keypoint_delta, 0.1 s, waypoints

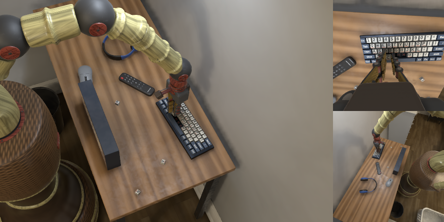R 104 1336 817, 0 100 0, 49 0 -87, 15. Base. Camera 1401, 4 85 52, 100 -5 0

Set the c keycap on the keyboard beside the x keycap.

R501506501501500495497500503 B501501500
